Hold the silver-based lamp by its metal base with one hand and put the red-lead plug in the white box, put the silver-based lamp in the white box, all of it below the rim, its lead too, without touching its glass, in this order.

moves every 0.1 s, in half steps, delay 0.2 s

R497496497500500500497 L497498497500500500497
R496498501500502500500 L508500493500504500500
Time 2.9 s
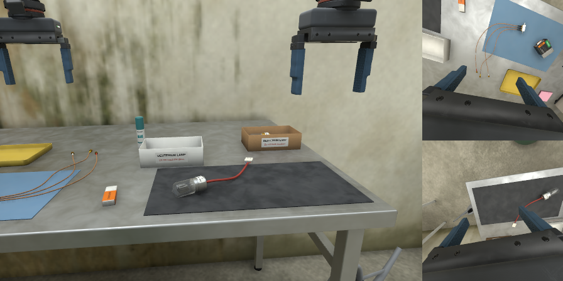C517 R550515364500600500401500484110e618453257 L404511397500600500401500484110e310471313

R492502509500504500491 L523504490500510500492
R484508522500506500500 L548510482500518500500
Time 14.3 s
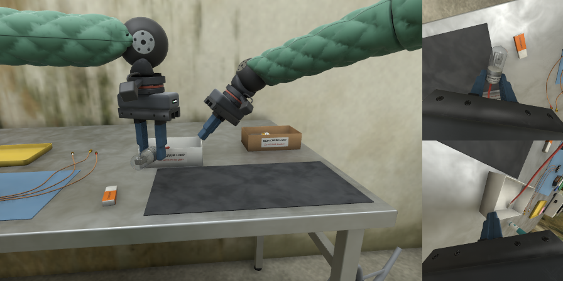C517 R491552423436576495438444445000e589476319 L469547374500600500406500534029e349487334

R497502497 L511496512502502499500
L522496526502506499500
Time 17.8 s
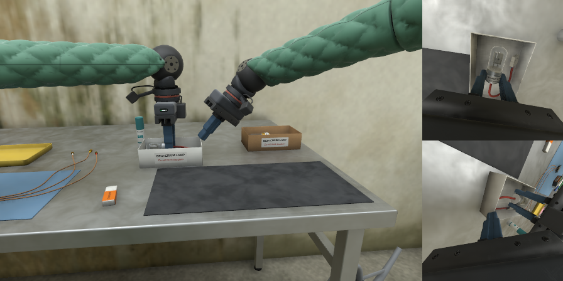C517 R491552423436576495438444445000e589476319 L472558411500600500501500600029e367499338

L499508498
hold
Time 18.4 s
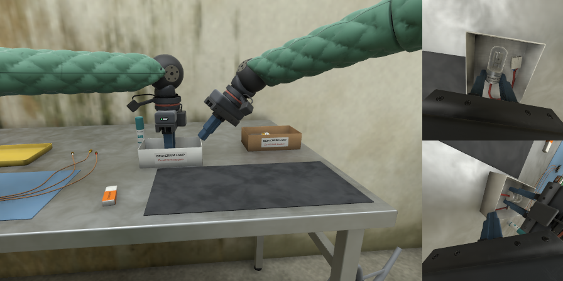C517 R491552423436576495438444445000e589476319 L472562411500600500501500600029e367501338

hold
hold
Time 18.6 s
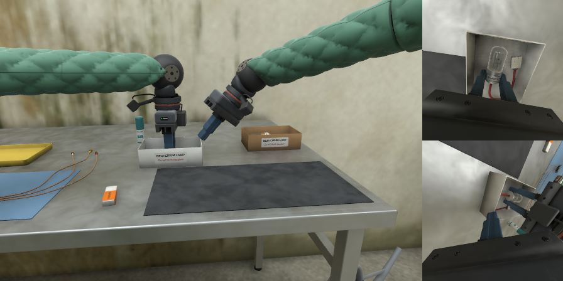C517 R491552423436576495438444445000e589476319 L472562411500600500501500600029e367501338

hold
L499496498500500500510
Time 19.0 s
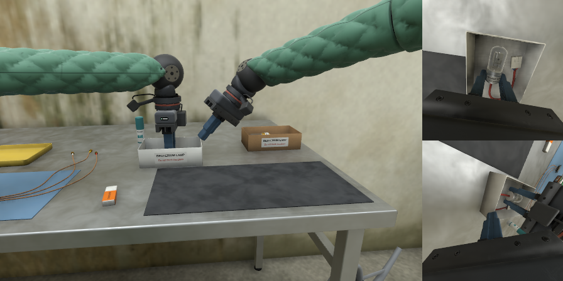C517 R491552423436576495438444445000e589476319 L472562411500600500501500600029e367501338

hold
hold
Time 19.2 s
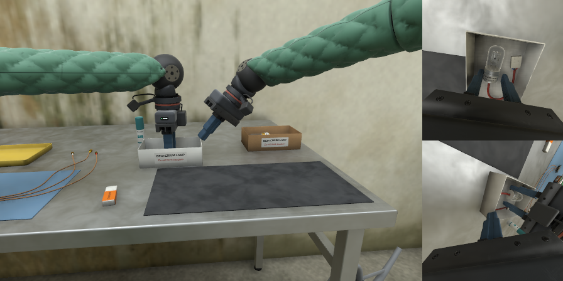C517 R491552423436576495438444445000e589476319 L472562411500600500501500600039e368501338

L497484497
L497466497
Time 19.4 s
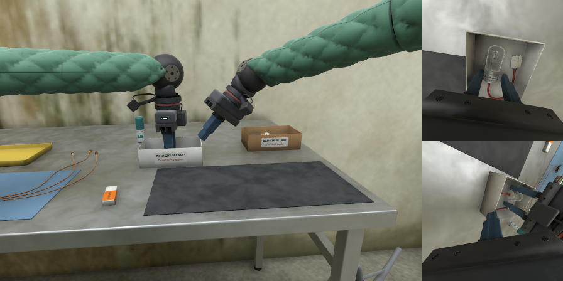C517 R491552423436576495438444445000e589476319 L472562411500600500501500600039e368501338

R497492497 L499446498
R497478497499500498510 L500434497500500500503
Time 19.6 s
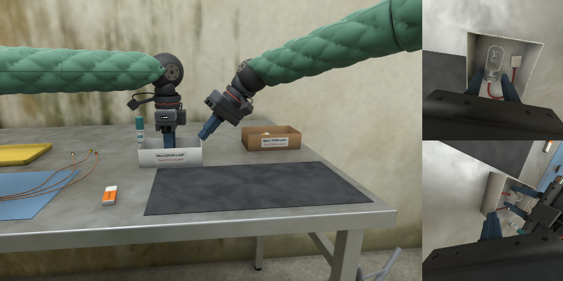C517 R491552423436576495438444445000e589476319 L471560411500600500501500600039e367501338

R499452496500500497507 L498422494e517468498
R506426495500500497530 L492408491500500500519e509458495
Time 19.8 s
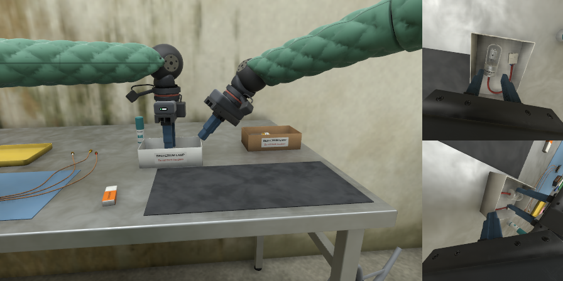C517 R491551423436576495438444445000e589476319 L472555411500600500501500600039e367498338

R523414490502500493500 L477406477e493460495
R548414487501500486540 L463410464500500500524e468466491
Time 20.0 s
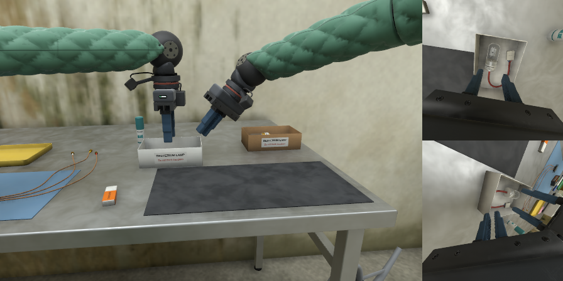C517 R491546423436577495437445445010e589474318 L471547411500600500501500600052e367494338

R566422484501500480540 L449422451e450470488
R576424484502500475540 L440426444500500500523
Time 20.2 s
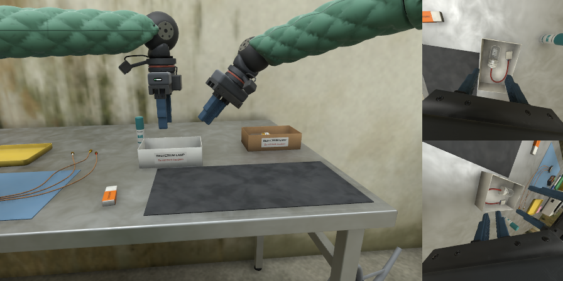C517 R495538422438579496436447445026e590471316 L469537409500600500501500600068e365489337

R578430482502500475540 L440432441
R573434483501500477535 L443438444499500498508
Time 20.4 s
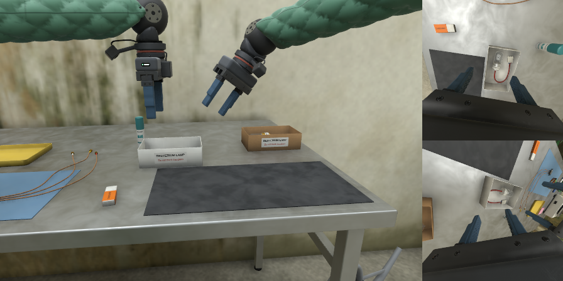C517 R502530420444583496432452445065e592466312 L463529403500600501501499600092e359484335

R563448487501500480500 L453450456
R543464491501498486500 L468466470
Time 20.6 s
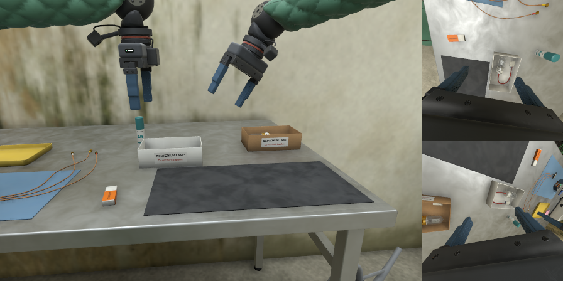C517 R510523419452588497428458445105e594462308 L457523397500600501501499600109e351481333

R522480494501498492500 L481482482
R507492496499500496500
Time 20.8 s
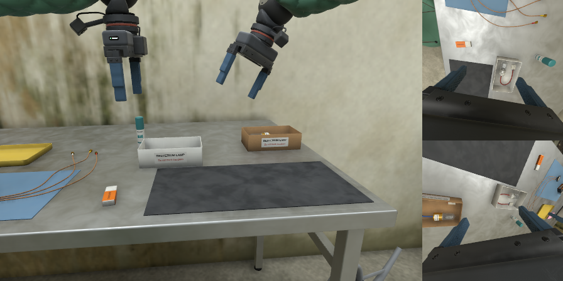C517 R516518418457590498426463444110e595459305 L453518393501600501501499600110e344479331

L499496496
hold
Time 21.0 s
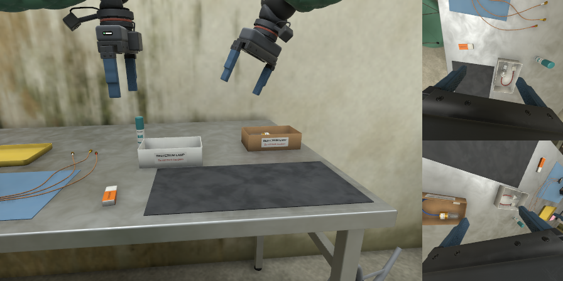C517 R518517417459591497425465444110e595457304 L452517392500600500501500600110e342478330

hold
hold
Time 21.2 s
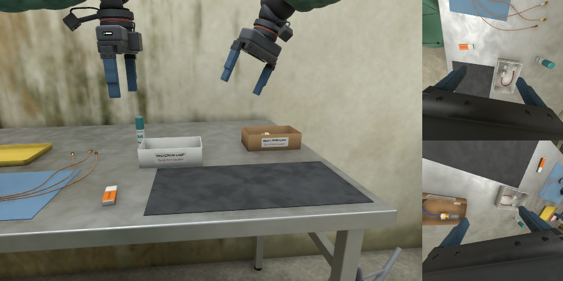C517 R518517418460591497425465444110e595457304 L452517392500600500501500600110e342478330

hold
hold
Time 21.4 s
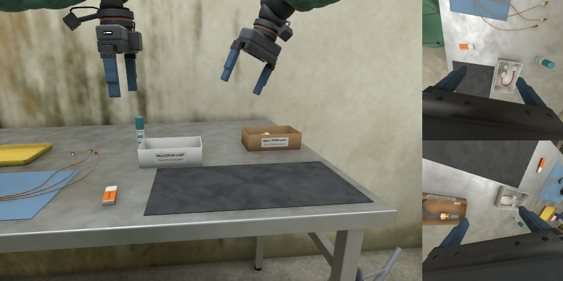C517 R518517417460591497425465444110e595457304 L452517392500600500501500600110e342478330

L499498498
hold
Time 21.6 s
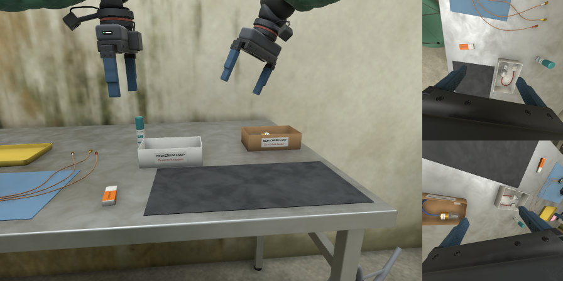C517 R518517417460591497425465444110e595457304 L452517392500600500501500600110e342478330

hold
hold
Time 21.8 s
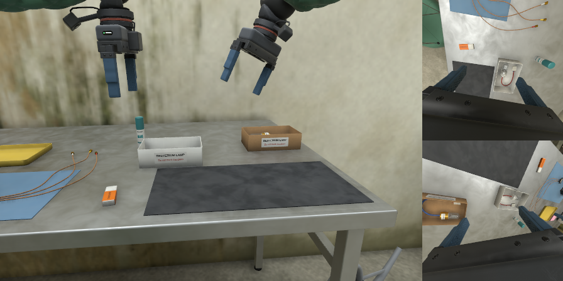C517 R518517417460591497425465444110e595457304 L452517392500600500501500600110e342478330

hold
hold
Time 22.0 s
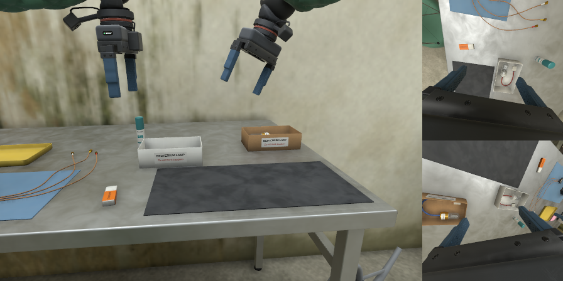C517 R518517417460591497425465444110e595457304 L452517392500600500501500600110e342478330

done
